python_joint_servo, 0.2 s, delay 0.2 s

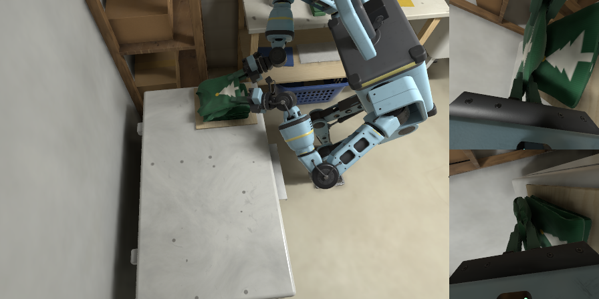R joints 156 12 -124 109 -146 63 -150, 640 -13 949, 92 14 -36, -37 -1 -93, 11. L joints 90 33 -48 119 22 -68 142, 636 102 952, 88 -34 -33, -35 -1 -94, 8. Torso joints 287. Base. Camera 712 853 1940, -2 -48 -88, -100 8 -3
right.servo_j([2.718, 0.218, -2.172, 1.905, -2.552, 1.105, -2.626])
right.gripper.move(0.011)
left.servo_j([1.563, 0.579, -0.838, 2.075, 0.380, -1.192, 2.485])
left.gripper.move(0.008)
torso.move(0.287)
base.move(0.000, 0.000, 0.000)

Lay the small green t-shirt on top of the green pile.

right.servo_j([2.683, 0.204, -2.192, 1.978, -2.651, 1.208, -2.542])
right.gripper.move(0.009)
left.servo_j([1.481, 0.602, -0.844, 2.150, 0.280, -1.171, 2.514])
left.gripper.move(0.005)
